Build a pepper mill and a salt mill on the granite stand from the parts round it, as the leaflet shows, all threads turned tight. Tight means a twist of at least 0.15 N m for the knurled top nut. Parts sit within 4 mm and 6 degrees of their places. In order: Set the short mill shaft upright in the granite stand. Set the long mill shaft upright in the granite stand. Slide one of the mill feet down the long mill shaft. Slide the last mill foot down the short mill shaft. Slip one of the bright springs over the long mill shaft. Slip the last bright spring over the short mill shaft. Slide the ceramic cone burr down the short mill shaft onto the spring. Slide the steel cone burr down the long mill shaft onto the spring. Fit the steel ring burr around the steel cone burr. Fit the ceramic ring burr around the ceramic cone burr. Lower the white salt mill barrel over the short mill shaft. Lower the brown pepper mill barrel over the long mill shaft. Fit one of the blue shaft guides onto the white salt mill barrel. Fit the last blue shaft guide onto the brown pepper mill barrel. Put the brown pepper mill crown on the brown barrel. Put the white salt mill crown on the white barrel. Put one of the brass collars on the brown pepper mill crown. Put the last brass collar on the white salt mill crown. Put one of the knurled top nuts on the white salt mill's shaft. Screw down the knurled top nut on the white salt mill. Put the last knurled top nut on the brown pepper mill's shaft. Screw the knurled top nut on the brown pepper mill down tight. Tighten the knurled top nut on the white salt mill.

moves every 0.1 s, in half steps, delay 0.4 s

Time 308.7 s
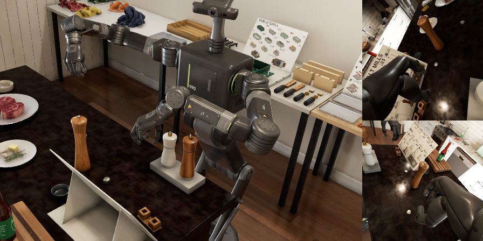C533 R406694633525597499495500400015t517526607i518568607m506544574r490540566l479539560e433676716 L476717545501600501600499494039t515480624i524427626m506426625r490460566l479461560e571682511

L427582515499510503500t501492499i499503500m500504499r500500498l500500498
L429582516499510503500t500499500i500499500m501500500r499500500l500500501
L437574513501508502500i500498500r500500501l500500501
L451566511501506502500
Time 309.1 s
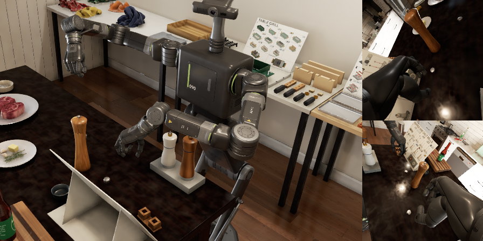C533 R406694633525597499495500400015t517526607i518568607m506544574r490540566l479539560e433676716 L461734548501600500599499487036t515479624i524429625m506428625r490460566l479461559e558690515

L467554507499504503500m500499500
L484536503
L496522501
L502508499
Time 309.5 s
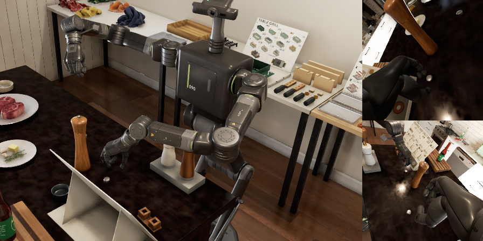C533 R406694633525597499495500400015t517526607i518568607m506544574r490540566l479539560e433676716 L449748551501600500598499481034t515477624i524429625m507429625r490460566l478461560e548697520

hold
hold
L499502496
L494508494
